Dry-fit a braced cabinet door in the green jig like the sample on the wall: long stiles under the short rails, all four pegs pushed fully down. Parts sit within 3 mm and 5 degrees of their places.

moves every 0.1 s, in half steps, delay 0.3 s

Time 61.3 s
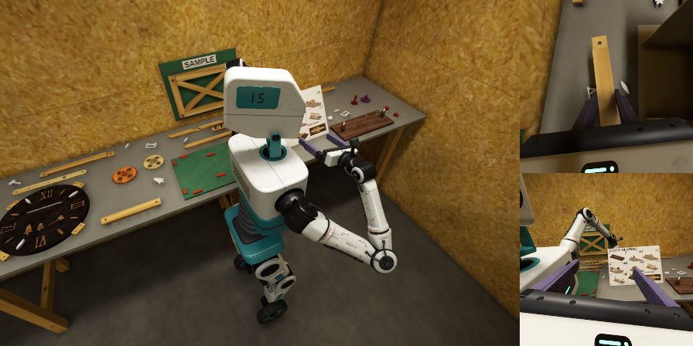C546 R545669461453516587588521543128e596715357 L502742621533591526562500421039e466636547

B427500500
B427500500
B426500499
B426500499
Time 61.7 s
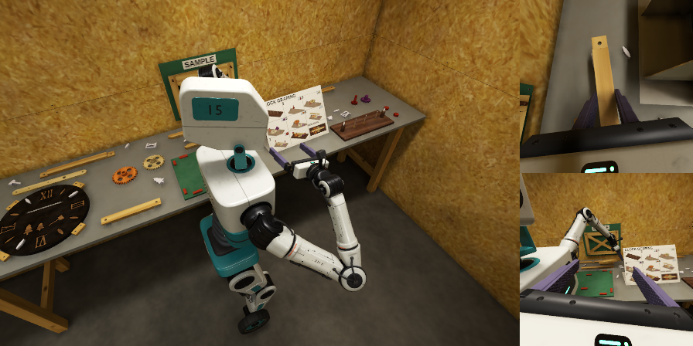C546 R516669446454516587588521543128e567715342 L473742607533591526561500421039e438636534

B427500500
B428500500
B429500500
B430500500
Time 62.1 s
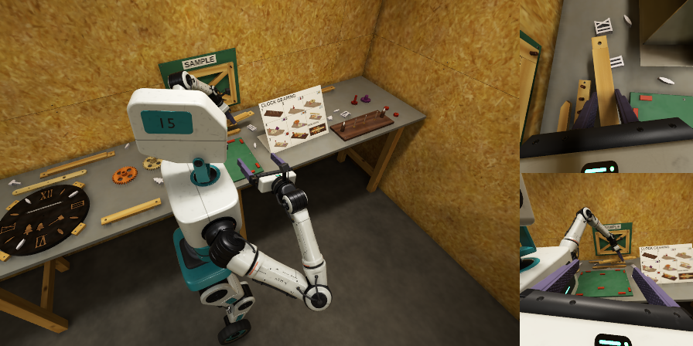C546 R486669432454516587588521543128e537715328 L444742593533591526561500421039e408636519

B432500499
B434500499
B437500500
B439500500
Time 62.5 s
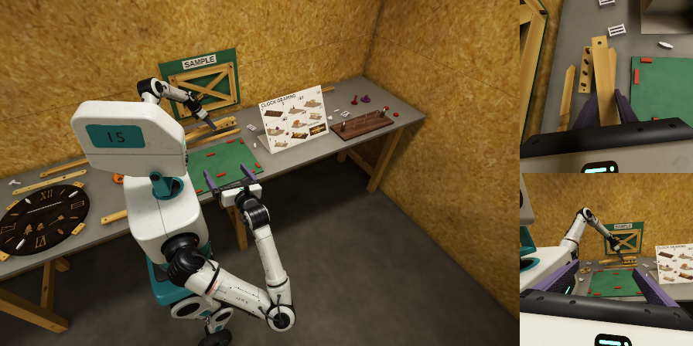C546 R458669419454516587588521543128e509715314 L416742580533591526561500421039e380636506

B442500500
B445500499
B449500499
B452500500
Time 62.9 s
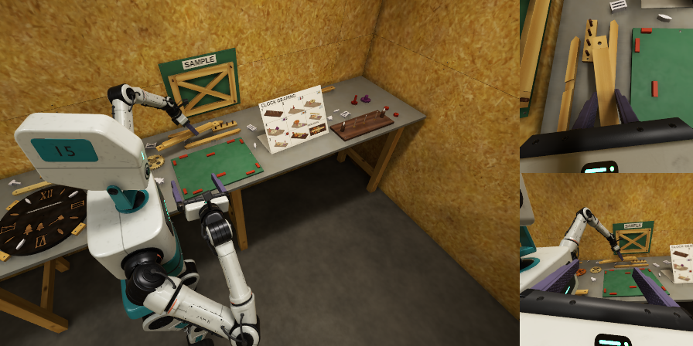C546 R433669406454516587588521542128e483715302 L391742568533591526561500421039e354636493

B456500500
B460500500
B464500500
B468500500
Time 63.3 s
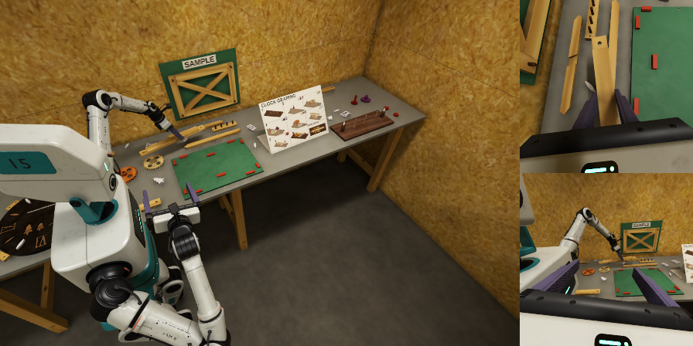C546 R413669397454516587588521542128e462715292 L371742558533591526561500421039e334636483

B472500500
B477500500
B481500500
L501500502498500501500 B486500500
